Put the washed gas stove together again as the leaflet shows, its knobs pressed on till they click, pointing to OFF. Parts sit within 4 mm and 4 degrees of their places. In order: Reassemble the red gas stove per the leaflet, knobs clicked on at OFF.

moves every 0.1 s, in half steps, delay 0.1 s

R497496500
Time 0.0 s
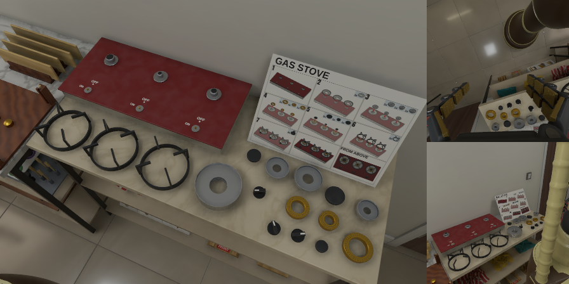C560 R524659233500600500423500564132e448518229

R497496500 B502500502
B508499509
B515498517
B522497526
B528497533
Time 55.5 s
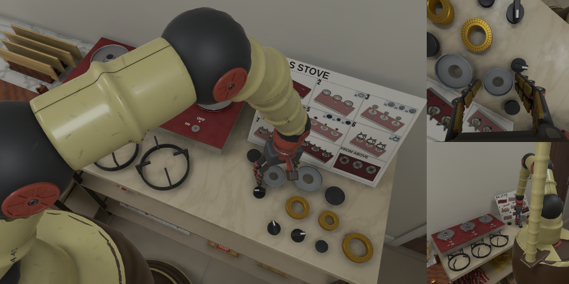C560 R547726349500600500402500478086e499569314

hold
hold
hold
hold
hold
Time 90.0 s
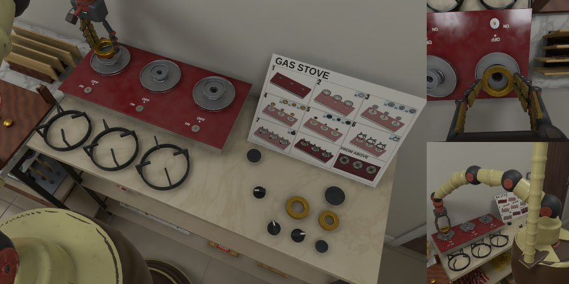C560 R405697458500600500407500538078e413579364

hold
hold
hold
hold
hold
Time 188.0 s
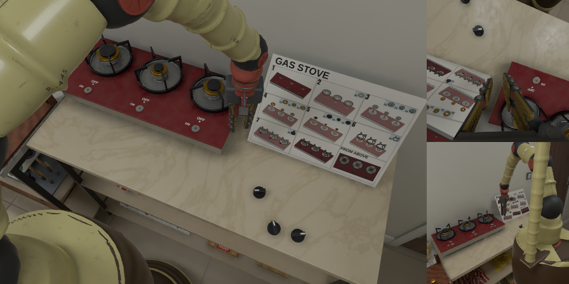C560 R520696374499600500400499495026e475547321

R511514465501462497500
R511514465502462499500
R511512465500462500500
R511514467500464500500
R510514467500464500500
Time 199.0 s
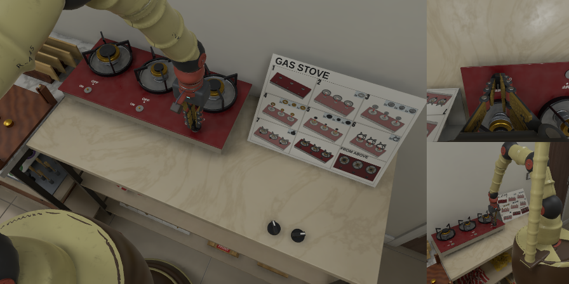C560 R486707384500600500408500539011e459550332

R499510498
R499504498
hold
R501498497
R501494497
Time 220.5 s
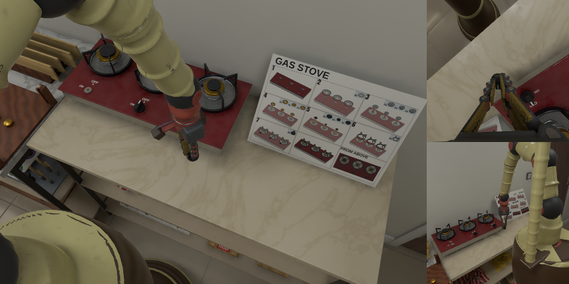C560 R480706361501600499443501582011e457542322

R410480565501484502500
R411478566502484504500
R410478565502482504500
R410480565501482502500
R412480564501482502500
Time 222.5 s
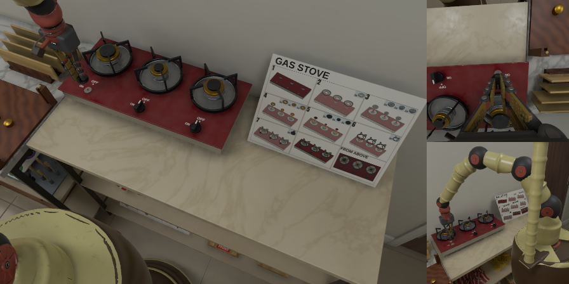C560 R391696424500600499408501538011e405555347

R503506496
R501502497
R501500497
hold
hold
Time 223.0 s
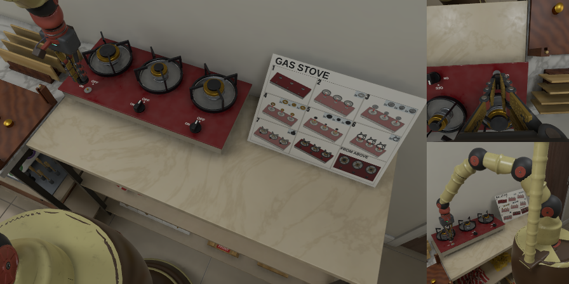C560 R391698424500600500408500539011e405556348

R501496497
hold
hold
hold
hold
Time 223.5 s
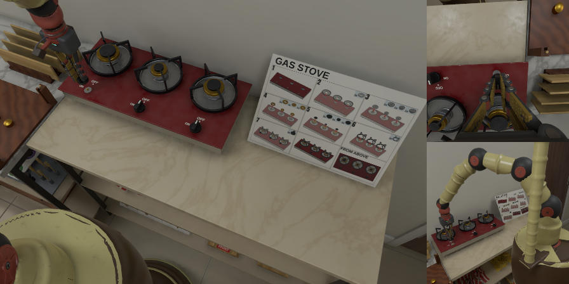C560 R391698424500600500408500539011e405556348

R504496495
R506496494
hold
hold
hold
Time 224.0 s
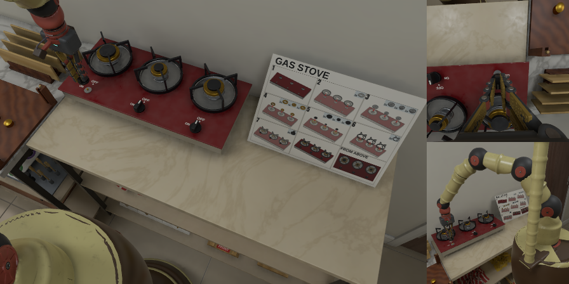C560 R392698424500600500408500539011e406556348

hold
hold
hold
R502506495
R501520493
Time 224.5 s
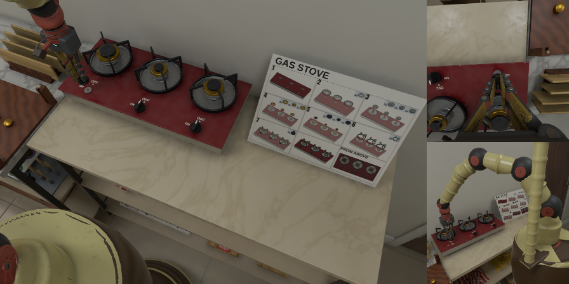C560 R391698424500600500408500539011e406556348

R500530491
R499532494
R500530496
R500524496
R501516497
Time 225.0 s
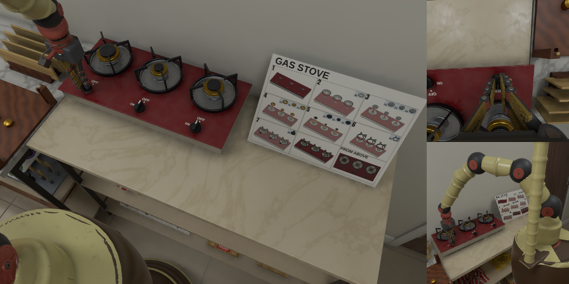C560 R391707423500600499408500539011e405562351

R503510496
R501504497
hold
R501498497
R501496497
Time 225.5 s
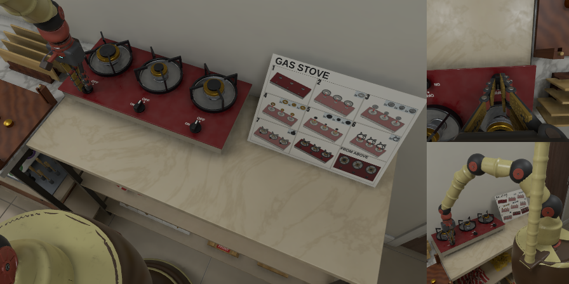C560 R391708423500600500408500539011e405563351

R501494497
hold
hold
hold
hold
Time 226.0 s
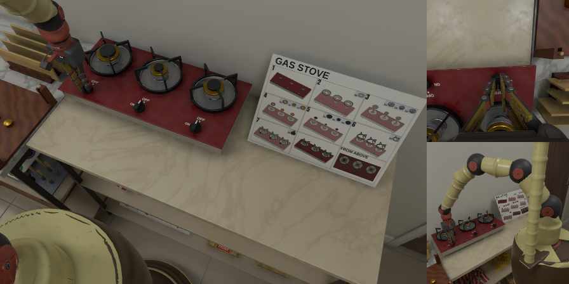C560 R391708423500600500408500539011e405562351

hold
R501494497501500502514
R501494497501500502513
hold
hold
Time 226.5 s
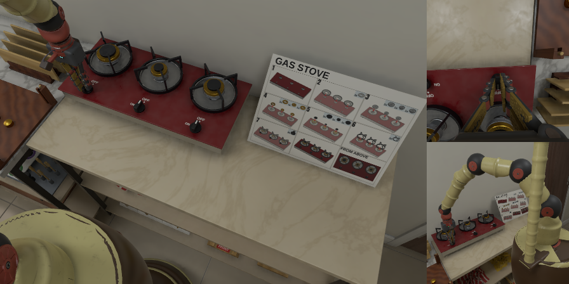C560 R391708423500600500408500539015e405562351

R502496495500500500500
hold
R501494497
R501478497
R500458496
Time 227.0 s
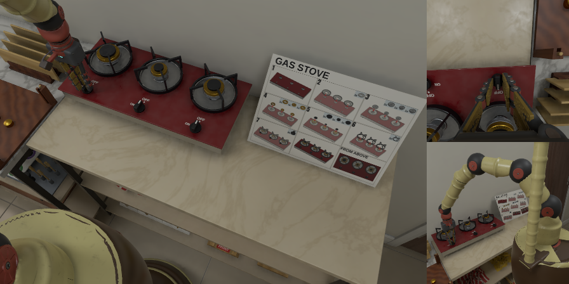C560 R391707423500600500408500539024e405561350

R499434489
R495418482500500500540
R486412466500500500540
R480416450500500500540
R478424442500500500540
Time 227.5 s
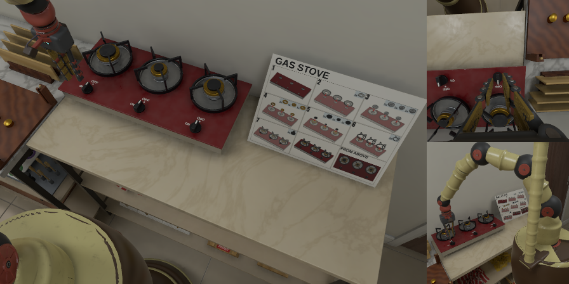C560 R388687416500600501408499538029e405545340

R479434445498500501540
R483448457497500499533
R488464470
R495482482
hold
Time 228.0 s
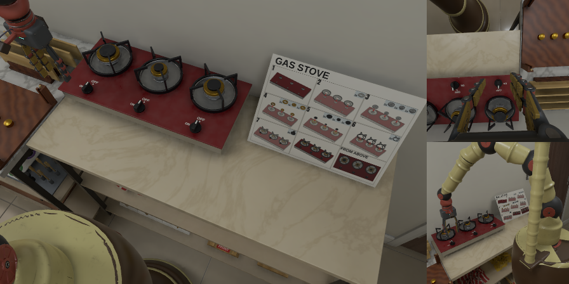C560 R384675407500600501408500538070e404535330

hold
R501496497
hold
hold
hold
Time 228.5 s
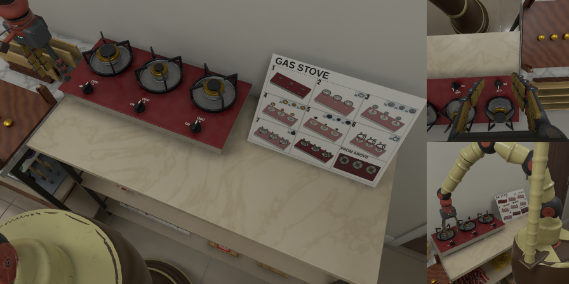C560 R384675407500600500408500539070e404535330

hold
hold
hold
hold
hold
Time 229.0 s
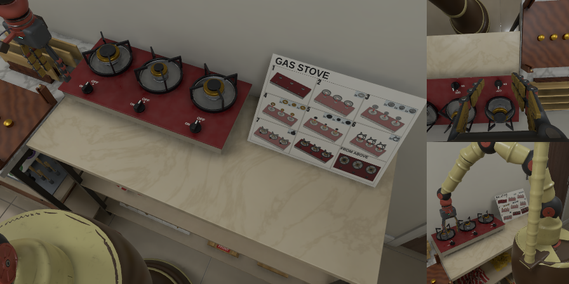C560 R384675407500600500408500539070e404536330

hold
hold
hold
hold
hold
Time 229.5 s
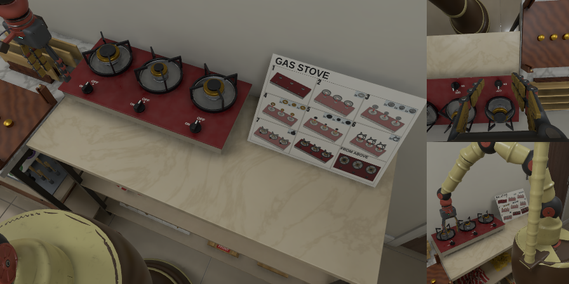C560 R384675407500600500408500539070e404536330

hold
hold
hold
hold
hold
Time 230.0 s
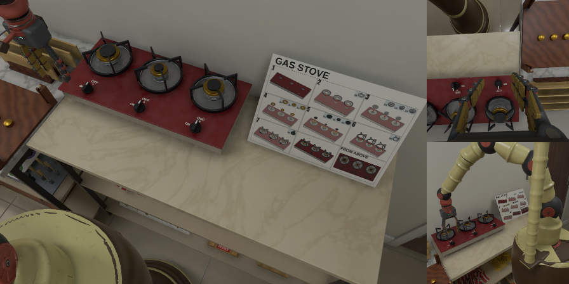C560 R384675407500600500408500539070e404536330

done
